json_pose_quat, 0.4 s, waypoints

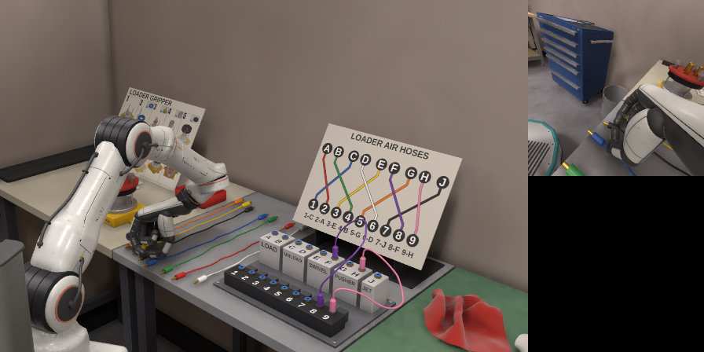R 585 21 0, -35 13 -93, 22 98 5, 0, tips 25 52 154, 26 79 156, 9 62 98, -14 57 87, -30 57 79. Base. Camera -938 -658 890, 91 21 -36, 23 -97 2
{"arm": {"position": [0.585, 0.021, 0.000], "rotation": [0.184, -0.102, -0.976, -0.045], "gripper": 0.000, "thumb": [0.025, 0.052, 0.154], "index": [0.026, 0.079, 0.156], "middle": [0.009, 0.062, 0.098], "ring": [-0.014, 0.057, 0.087], "little": [-0.030, 0.057, 0.079]}, "base": [0.000, 0.000, 0.000]}

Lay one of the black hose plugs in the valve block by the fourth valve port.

{"arm": {"position": [0.584, 0.020, 0.033], "rotation": [0.156, -0.114, -0.980, -0.044], "thumb": [0.027, 0.069, 0.145], "index": [0.029, 0.062, 0.147], "middle": [0.009, 0.061, 0.091], "ring": [-0.015, 0.059, 0.081], "little": [-0.030, 0.058, 0.075]}}
